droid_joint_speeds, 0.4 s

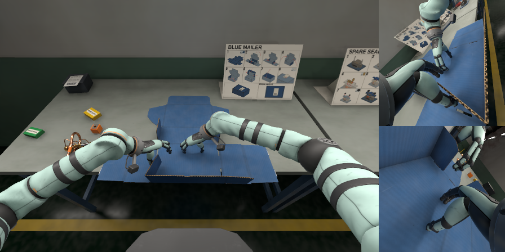R joints 59 32 -68 77 107 -58 -31, 470 -15 864, 1 0 -100, 1 100 0, 62, tips 13 1 105, 18 75 105, 4 74 104. L joints 28 48 -39 118 72 -66 31, 401 108 924, -5 -19 -98, -70 71 -10, 66, tips 11 1 104, 17 -78 105, 3 -78 105. Torso joints 316. Base. Head 0 45. Camera 99 2 1444, 67 0 -75, 0 -100 0

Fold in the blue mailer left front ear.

[0.00, 0.00, 0.00, 0.00, 0.00, 0.00, 0.00, 0.42, 0.001, 0.008, -0.001, -0.001, -0.005, 0.002, 0.000, 0.000, 0.000, -0.13, -0.27, -0.20, 0.20, -0.49, -0.17, 0.38, 0.23, 0.002, -0.005, -0.001, 0.000, 0.000, 0.000, 0.000, 0.000, 0.000, 0.000, 0.000, 0.000, 0.000, 0.00, 0.00]
